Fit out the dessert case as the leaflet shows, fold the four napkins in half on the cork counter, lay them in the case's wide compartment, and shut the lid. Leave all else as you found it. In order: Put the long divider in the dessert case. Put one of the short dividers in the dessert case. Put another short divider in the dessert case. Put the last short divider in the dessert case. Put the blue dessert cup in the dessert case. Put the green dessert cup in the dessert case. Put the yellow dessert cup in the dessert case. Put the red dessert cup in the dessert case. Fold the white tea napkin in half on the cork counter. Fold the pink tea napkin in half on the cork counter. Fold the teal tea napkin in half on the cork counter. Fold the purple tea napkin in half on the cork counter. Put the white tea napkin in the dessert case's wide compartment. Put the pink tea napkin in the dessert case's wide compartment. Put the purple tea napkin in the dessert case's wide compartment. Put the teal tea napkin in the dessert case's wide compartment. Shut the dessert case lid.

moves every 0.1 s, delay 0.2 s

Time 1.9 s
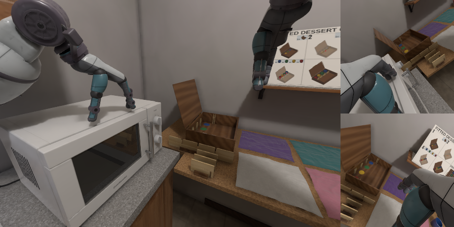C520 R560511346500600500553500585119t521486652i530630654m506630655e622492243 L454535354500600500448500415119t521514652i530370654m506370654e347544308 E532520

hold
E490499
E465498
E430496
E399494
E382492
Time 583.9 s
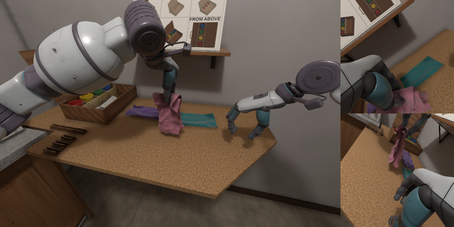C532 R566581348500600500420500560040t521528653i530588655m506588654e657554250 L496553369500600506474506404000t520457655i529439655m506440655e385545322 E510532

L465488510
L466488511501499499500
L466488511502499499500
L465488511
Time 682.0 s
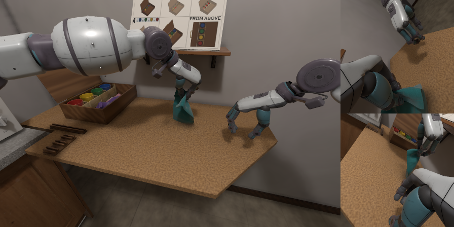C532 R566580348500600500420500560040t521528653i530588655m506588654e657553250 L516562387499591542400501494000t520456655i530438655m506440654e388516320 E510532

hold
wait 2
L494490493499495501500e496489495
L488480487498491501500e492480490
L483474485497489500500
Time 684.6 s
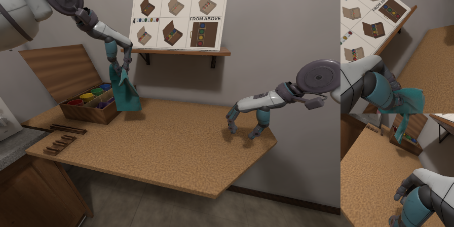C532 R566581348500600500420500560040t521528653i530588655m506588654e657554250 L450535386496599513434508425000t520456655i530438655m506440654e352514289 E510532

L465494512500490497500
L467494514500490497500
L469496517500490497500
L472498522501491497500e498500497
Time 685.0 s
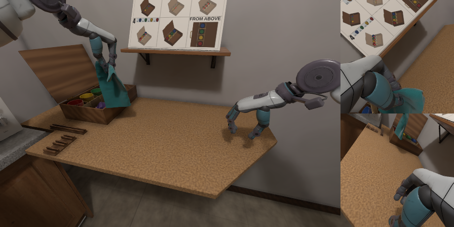C532 R566581348500600500420500560040t521528653i530588655m506588654e657554250 L436532391499599513447510416000t520456655i530438655m506440654e348518285 E510532

L475500525502492497500e499499498
L477499527503493497500
L478499527503493498500
L478500528503493498500
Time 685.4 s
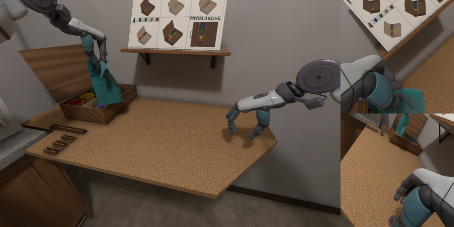C532 R566581348500600500420500560040t521528653i530588655m506588654e657554250 L424531400502599514458513410000t520456655i530438655m506440654e347518283 E510532

L478500528503492498500
L479500528503493498500
L481500527503493498500
L485501528503495498500e506498507
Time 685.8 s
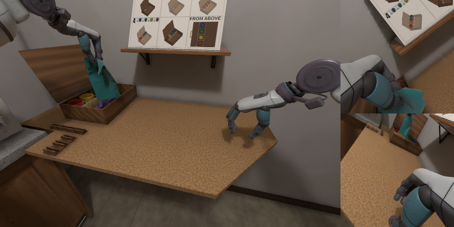C532 R566581348500600500420500560040t521528653i530588655m506588654e657553250 L415531412504598517468518407000t520456655i530438655m506440654e348519285 E510532

L490501529503496499500
L495502530502497499500
L498502530502498500500
L500503531502499500500
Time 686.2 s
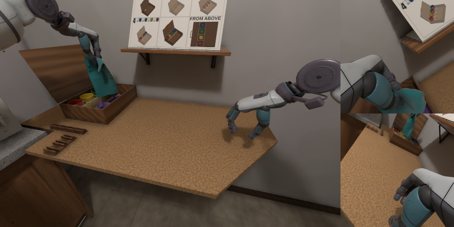C532 R566580348500600500420500560040t521528653i530588655m506588654e658553250 L410531422505598520474521406000t520456655i530438655m506440654e351519289 E510532

L500502531502499500500
L500502530502499500500e518495518
L499502530502499500500
L499501530503499500500
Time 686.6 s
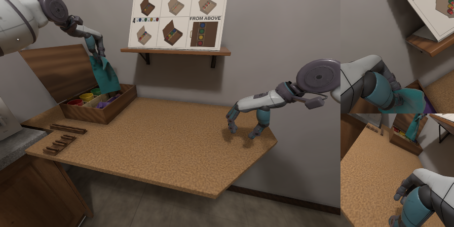C532 R566580348500600500420500560040t521528653i530588655m506588654e657553250 L409532436505597522477523406000t520456655i530438655m506440654e358518297 E510532

L499503530
L500502525502499500500
L500502518
L500500509
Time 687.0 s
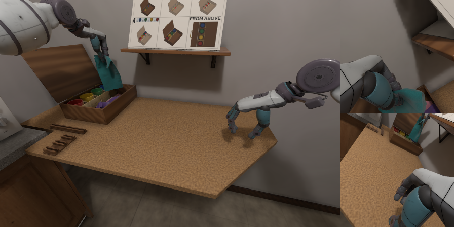C532 R566580348500600500420500560040t521528653i530588655m506588654e657553250 L408533448505597524477525406000t520456655i530438655m506440654e366517305 E510532

hold
hold
L499500499
hold
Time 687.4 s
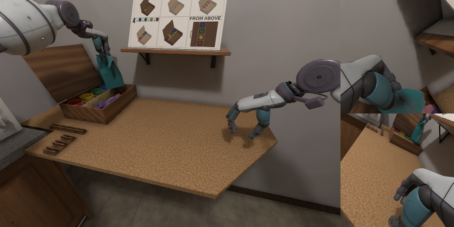C532 R566580348500600500420500560040t521528653i530588655m506588654e657553250 L409533452505597525478526406000t520456655i530438655m506440654e370518308 E510532

hold
hold
hold
hold
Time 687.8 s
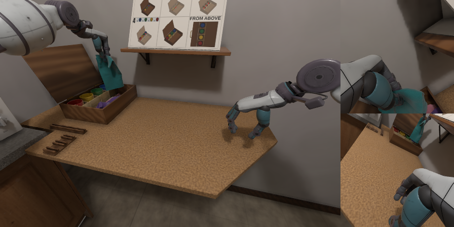C532 R566580348500600500420500560040t521528653i530588655m506588654e657553250 L408533452505597526478526406000t520456655i530438655m506440654e370518308 E510532

hold
hold
hold
hold
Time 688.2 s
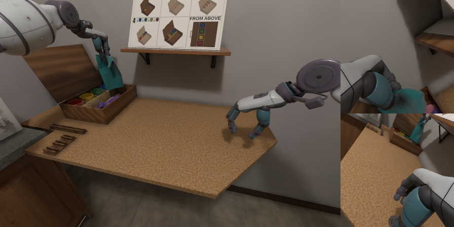C532 R566580348500600500420500560040t521528653i530588655m506588654e657553250 L408533452505597526478526406000t520456655i530438655m506440654e370518308 E510532

hold
hold
hold
hold
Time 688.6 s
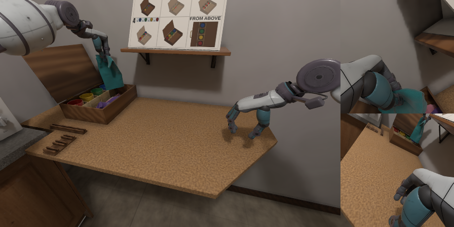C532 R566580348500600500420500560040t521528653i530588655m506588654e657553250 L408533452505597526478526406000t520456655i530438655m506440654e370518308 E510532

L500502503501502499500
L501505506502504499500
L501509510503507499500
L501511513503509498500
L501512515504510498500e509510510
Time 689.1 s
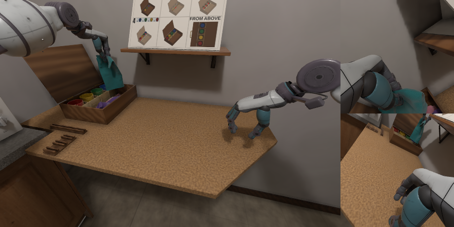C532 R566580348500600500420500560040t521528653i530588655m506588654e657553250 L408534453506596526477527407000t520456655i530438655m506440654e370519309 E510532

L502512515504510498500
L502512514504509498500
L502512513504509498500
L502512514504508498500
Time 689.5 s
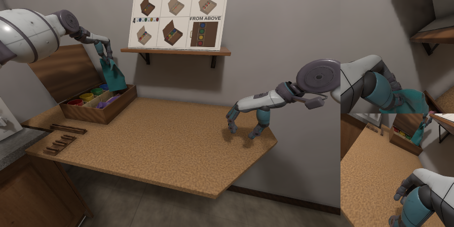C532 R566581348500600500420500560040t521528653i530588655m506588654e657553250 L410539459512595530464532412000t520456655i530438655m506440654e374523312 E510532

L502512514504507498500
L502511513504505498500
L503510512503504498500
L503510512503503498500
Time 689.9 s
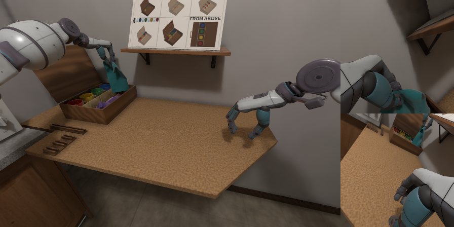C532 R566581348500600500420500560040t521528653i530588655m506588654e657553250 L410544464519593533455538419000t520456655i530438655m506440654e380529317 E510532

L503510512503502498500
L502511512503502499500
L502510510503502499500
L502511507
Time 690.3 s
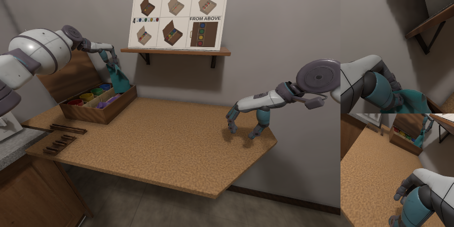C532 R566581348500600500420500560040t521528653i530588655m506588654e657553250 L412548469523591536453543423000t520456655i530438655m506440654e386532322 E510532

L501511503
L499511499499499500500
L499511497499498501500
L499511496498498501500
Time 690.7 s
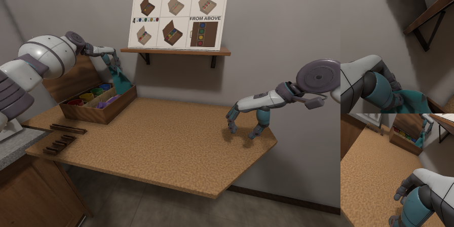C532 R566581348500600500420500560040t521528653i530588655m506588654e657553250 L412552472524589538452545425000t520456655i530438655m506440654e390535324 E510532

L500512496498498501500
L500511495498497501500e487500494
L499512493497497502500
L498511491496496502500
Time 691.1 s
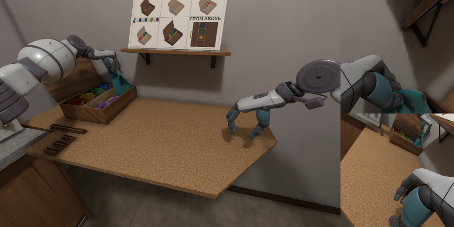C532 R566581348500600500420500560040t521528653i530588655m506588654e657554250 L412557471522590536453543423000t520456655i530438655m506440654e386537322 E510532

L498512489496496501500
L498512490496496501500
L498512490496496502500
L498512490496496502500
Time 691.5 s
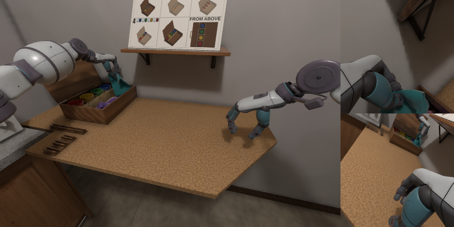C532 R566581348500600500420500560040t521528653i530588655m506588654e657554250 L412562468518592533456538419000t520456655i530438655m506440654e380537319 E510532

L498511490496496502500
L498512490496496502500
L499512490496496502500
L498512490496495502500
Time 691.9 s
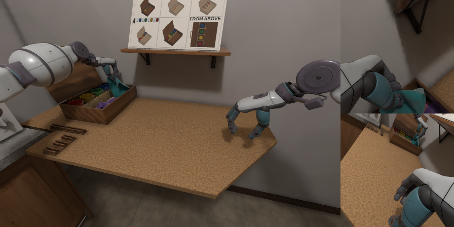C532 R566581348500600500420500560040t521528653i530588655m506588654e657554250 L410567463514595529461532414000t520456655i530438655m506440654e375537315 E510532

L498512490496495502500e492494495
L498512490496496502500e493493494
L498511489496497502500
L498510489496497502500
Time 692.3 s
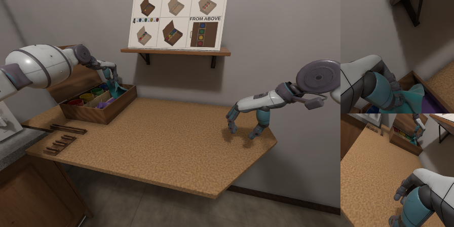C532 R566581348500600500420500560040t521528653i530588655m506588654e657554250 L410572459510596525466526410000t520456655i530438655m506440654e371535312 E510532

L498513489495497501500
L498511490496498501500
L498511489496498502500
L497511488496498502500
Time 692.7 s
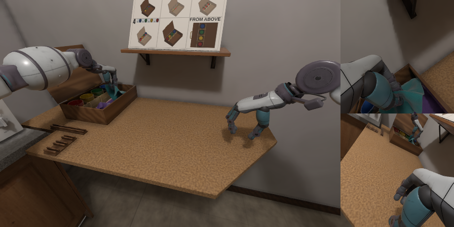C532 R566581348500600500420500560040t521528653i530588655m506588654e657554250 L409577454507598519469520407000t520456655i530438655m506440654e369535310 E510532

L497510488496498501500
L497510489496498501500
L498511489496498502500
L498511489496498502500
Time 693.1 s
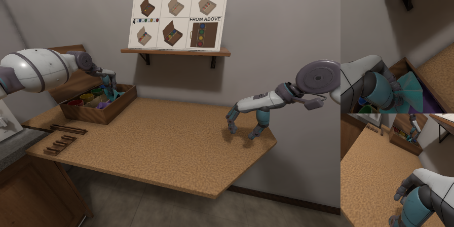C532 R566581348500600500420500560040t521528653i530588655m506588654e657554250 L408582450504599515471515405000t520456655i530438655m506440654e366535308 E510532

L498511489496497502500
L498510489496497501500
L498510489496498501500
L498509491496499501500
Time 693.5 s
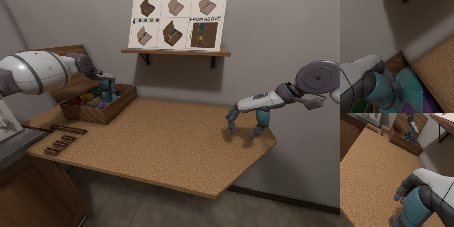C532 R566581348500600500420500560040t521528653i530588655m506588654e657554250 L406587445501600509475509404000t520456655i530438655m506440654e364535306 E510532

L499507494497499501500e499495498
L499503497e499496498
hold
hold
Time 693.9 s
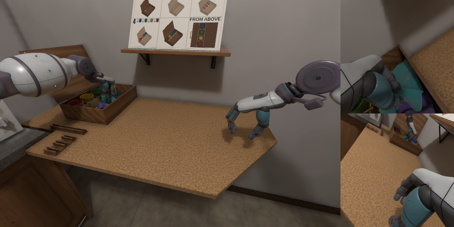C532 R566581348500600500420500560040t521528653i530588655m506588654e658554250 L406590441500600504477504403000t520456655i530438655m506440654e363535305 E510532

hold
hold
hold
hold
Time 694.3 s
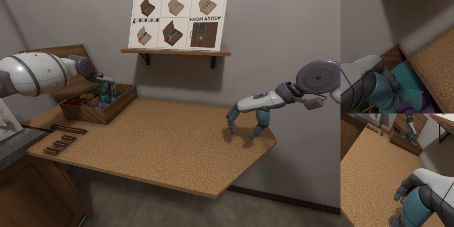C532 R566581348500600500420500560040t521528653i530588655m506588654e657554250 L406590440500600504477504403000t520456655i530438655m506440654e363534305 E510532

hold
hold
L500504500498500501500
L500508500497500501500
L500511501497500501500
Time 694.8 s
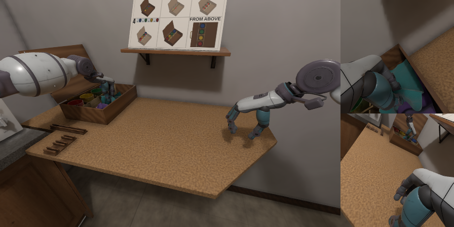C532 R566581348500600500420500560040t521528653i530588655m506588654e657554250 L406590440500600504477504403000t520456655i530438655m506440654e363534305 E510532

L500511501
L500509501
L500506501
L500503502t502486495i500503498m500499499
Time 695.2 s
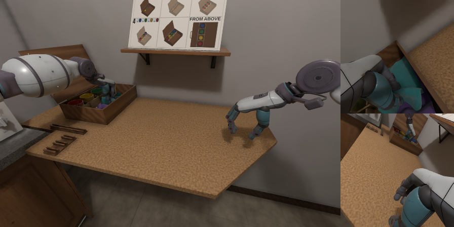C532 R566581348500600500420500560040t521528653i530588655m506588654e657554250 L405593440498600501477500403000t520456655i530438655m506440654e364535307 E510532

L501501502t501499498i500489501m499487500
L501500502t501508498i500482501m499480501
L501499503t501512499i500482499m500482500
L500499503m500490500
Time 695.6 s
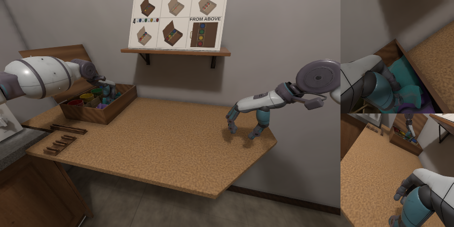C532 R566581348500600500420500560040t521528653i530588655m506588654e657554250 L406596441498600501477500403000t520454654i530436655m506436654e365536307 E510532

L500499503t500505500i500496499
L501499503
L502499505
L502499506
